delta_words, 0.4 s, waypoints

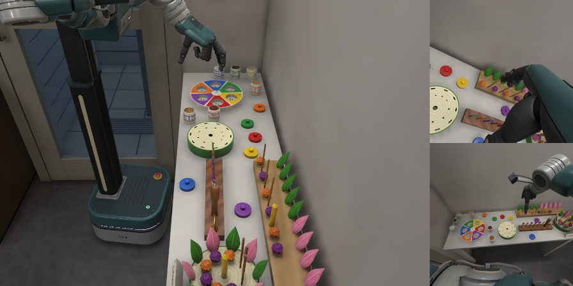R -31 468 922, -3 100 2, 99 3 -16, 96, tips 15 -12 123, 23 106 124, 6 106 125, -10 40 66, -21 39 60. Base. Camera 841, 1 64 77, 100 -2 0

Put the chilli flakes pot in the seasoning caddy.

R left 2 down 95 near 16 tipaway 2 cw 5 tipleft 4t500500500i499500500m499500500r500500500l500500500
